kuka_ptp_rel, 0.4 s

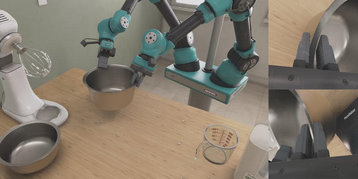R joints -11 33 89 5 21 30, 755 -157 186, 59 41 -70, -28 -71 -65, 8. L joints -23 38 101 -76 33 122, 737 37 169, 62 4 -78, 53 -76 38, 15. Camera 1290 572 641, -60 -58 -55, -70 71 0

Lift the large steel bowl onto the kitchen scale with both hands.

R: PTP_REL {A1 6.36, A2 -6.43, A3 5.36, A4 12.26, A5 3.91, A6 -18.56}
R: GRIP(0.4)
L: PTP_REL {A1 -7.77, A2 -0.32, A3 6.07, A4 -3.23, A5 4.93, A6 13.61}
L: GRIP(0.2)
